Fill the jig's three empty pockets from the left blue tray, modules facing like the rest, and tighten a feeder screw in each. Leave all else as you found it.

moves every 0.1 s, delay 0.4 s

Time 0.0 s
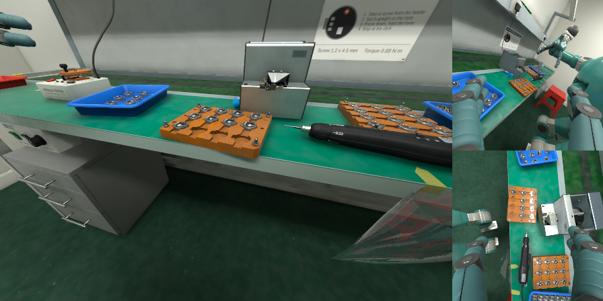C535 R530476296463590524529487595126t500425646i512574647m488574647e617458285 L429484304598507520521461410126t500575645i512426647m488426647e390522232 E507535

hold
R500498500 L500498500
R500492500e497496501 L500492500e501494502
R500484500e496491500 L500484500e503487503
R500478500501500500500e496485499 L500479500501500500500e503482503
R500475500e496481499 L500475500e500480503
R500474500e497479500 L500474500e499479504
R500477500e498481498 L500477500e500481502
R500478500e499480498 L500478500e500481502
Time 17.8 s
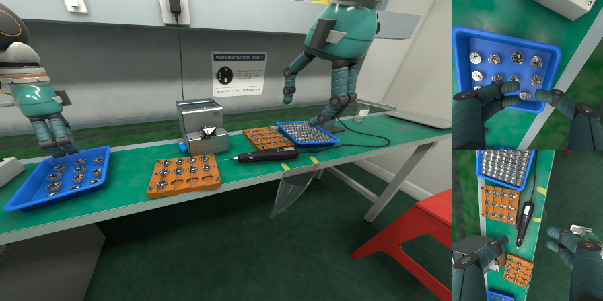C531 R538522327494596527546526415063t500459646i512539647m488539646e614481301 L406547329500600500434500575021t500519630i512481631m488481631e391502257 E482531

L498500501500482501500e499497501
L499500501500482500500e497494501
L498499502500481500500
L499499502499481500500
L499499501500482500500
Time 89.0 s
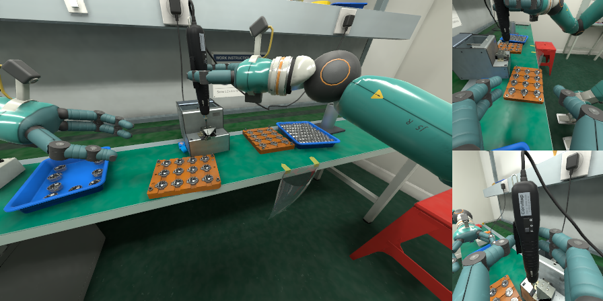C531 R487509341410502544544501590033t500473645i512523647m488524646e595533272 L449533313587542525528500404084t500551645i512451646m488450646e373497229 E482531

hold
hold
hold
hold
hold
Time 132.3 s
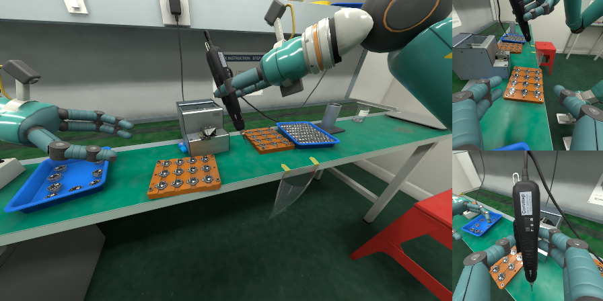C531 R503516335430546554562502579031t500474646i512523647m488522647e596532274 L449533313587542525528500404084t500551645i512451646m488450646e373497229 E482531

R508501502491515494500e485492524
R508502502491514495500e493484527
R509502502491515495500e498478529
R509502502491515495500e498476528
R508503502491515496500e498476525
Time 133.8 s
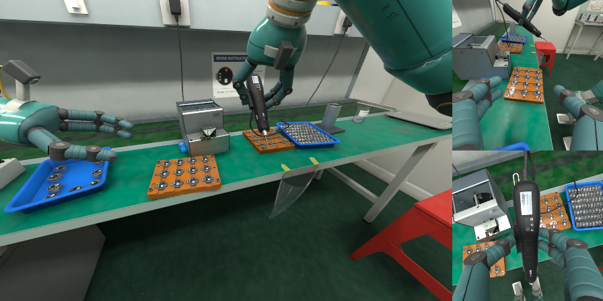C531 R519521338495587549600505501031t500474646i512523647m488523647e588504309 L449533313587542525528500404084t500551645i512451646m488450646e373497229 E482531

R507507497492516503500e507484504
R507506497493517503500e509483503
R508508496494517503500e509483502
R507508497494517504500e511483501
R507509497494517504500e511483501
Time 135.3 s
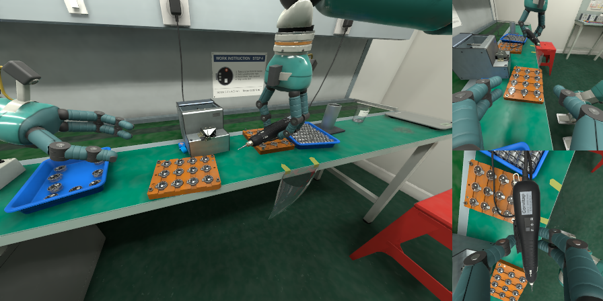C531 R530536334504599513558508419031t500474646i512523647m488523647e600486310 L449533313587542525528500404084t500551645i512451646m488450646e373497229 E482531

R501517499499514503500
R501520500500508502500
R501521500
R500519499
R500514500
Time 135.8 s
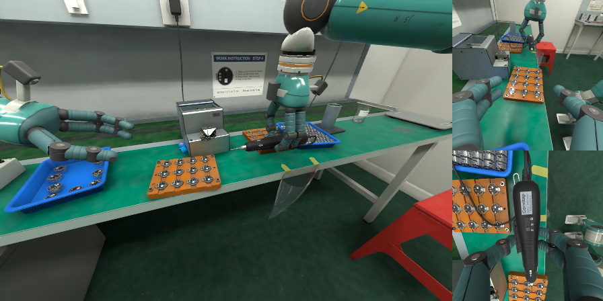C531 R531545334499600509524509403032t500474646i512523647m488523647e603492306 L449533313587542525528500404084t500551645i512451646m488450646e373497229 E482531

R500510500
R500505500
R500503500
hold
R500502499499500500500
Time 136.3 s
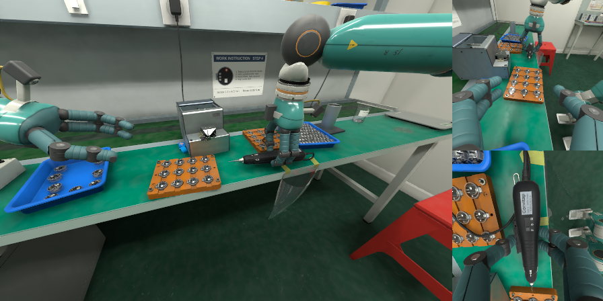C531 R532556334499600509520509402032t500474646i512523647m488523647e603496304 L449533313587542525528500404084t500551645i512451646m488450646e373497229 E482531

hold
hold
R500499500500500500500
hold
hold
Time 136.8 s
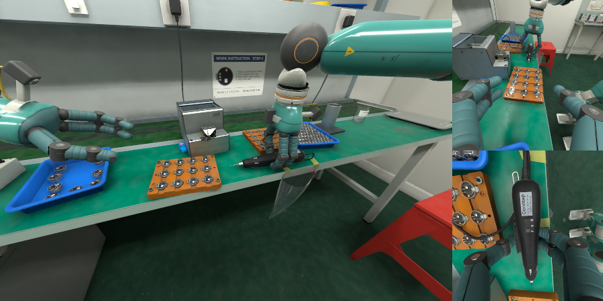C531 R532556334499600509520509402031t500474646i512523647m488522647e603497304 L449533313587542525528500404084t500551645i512451646m488450646e373497229 E482531

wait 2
R500501500t500507498i500494498m500494498
R500502500t500501500i500499500m500499500
Rt500499500i500501500m500501500
Rt500499500i500502500m500502500
Rt500498500i500504500m500504500
Rt500494500i500508500m500508500
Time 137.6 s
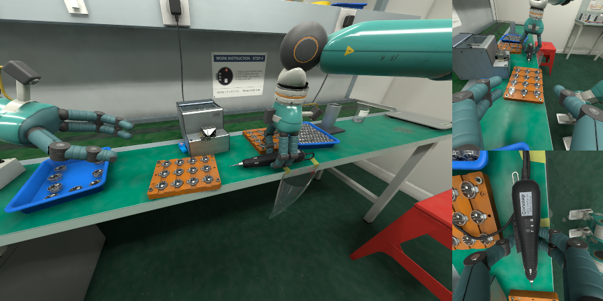C531 R532556334499600509520509402033t500473646i512523647m488523647e603497304 L449533313587542525528500404084t500551645i512451646m488450646e373497229 E482531

R500501499t500493499i500508499m500508499
Rt500496499i500507499
Rt500500499i500505500m500505500
Rt500501500i500504500
Rm500503500
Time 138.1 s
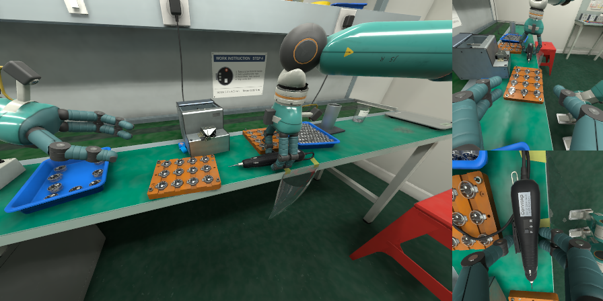C531 R532557334499600509520509402044t500468646i512528647m488529647e603497304 L449533313587542525528500404084t500551645i512451646m488450646e373497229 E482531

R500500500
R500499500i500502501
R500498500i500501501
R500494501i500499500m500499500
R500489501i500497500m500498500
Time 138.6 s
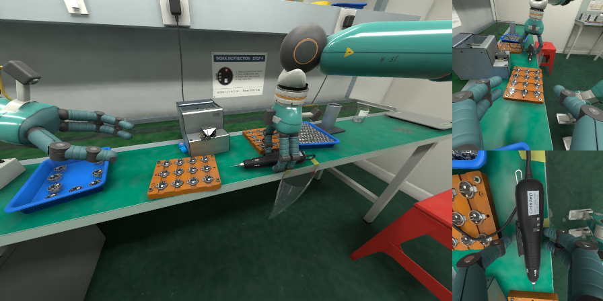C531 R532557333499600509520509402051t500466645i512534646m488534646e603497304 L449533313587542525528500404084t500551645i512451646m488450646e373497229 E482531

R501483499
R501476497501500500500
R501471495505500501500
R503470492510500503500
R503472490513500504500
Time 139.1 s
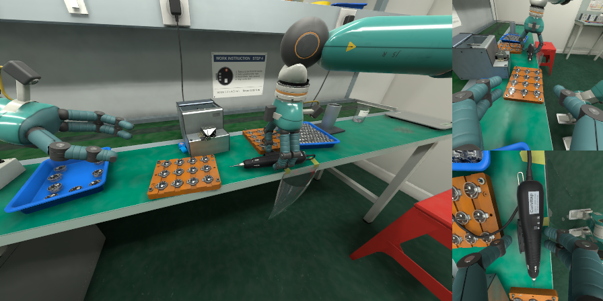C531 R532553333499600509520509402051t500466645i512534647m488534646e603495305 L449533313587542525528500404084t500551645i512451646m488450646e373497229 E482531

R503475489513500504500
R503480491511500503500
R502486494507500502500
R501491496504500501500
hold
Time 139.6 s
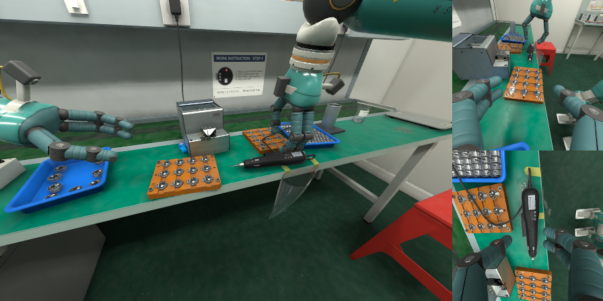C531 R533538330494597525519525405050t500466645i512533647m488533646e610487302 L449533313587542525528500404084t500551645i512451646m488450646e373497229 E482531

hold
R500500500500500500500
hold
hold
hold
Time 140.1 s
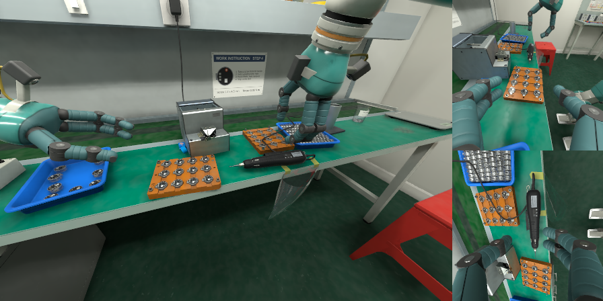C531 R533532328492593535518536408050t500466645i512533647m488533646e612484301 L449533313587542525528500404084t500551645i512451646m488450646e373497229 E482531

hold
hold
hold
hold
hold
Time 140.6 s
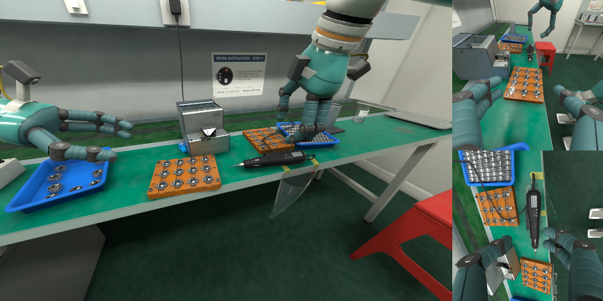C531 R533532328492593535518536408050t500466645i512533647m488533646e612484301 L449533313587542525528500404084t500551645i512451646m488450646e373497229 E482531

hold
hold
hold
hold
hold
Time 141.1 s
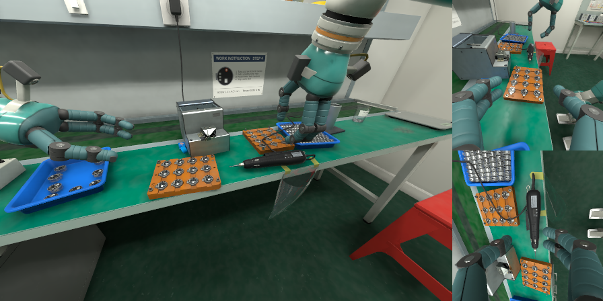C531 R533532328492593535518536408050t500466645i512533647m488533646e612484301 L449533313587542525528500404084t500551645i512451646m488450646e373497229 E482531

done
